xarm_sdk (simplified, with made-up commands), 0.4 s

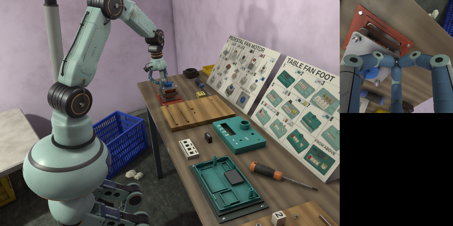R 376 314 81, 0 0 -100, -9 100 0, 6, tips 0 -12 133, 11 6 133, -8 5 133. Base. Camera 107 -934 633, 20 84 -50, 95 -29 -9
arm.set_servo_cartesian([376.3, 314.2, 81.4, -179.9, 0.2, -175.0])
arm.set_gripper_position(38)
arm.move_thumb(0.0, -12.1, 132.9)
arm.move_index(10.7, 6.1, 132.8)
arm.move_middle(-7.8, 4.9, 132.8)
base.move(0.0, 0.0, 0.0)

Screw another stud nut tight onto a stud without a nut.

arm.set_servo_cartesian([376.4, 314.4, 81.1, -180.0, 0.2, -198.4])
arm.set_gripper_position(0)
arm.move_thumb(0.0, -7.3, 129.9)
arm.move_index(5.1, 3.2, 128.7)
arm.move_middle(-2.5, 1.7, 128.6)
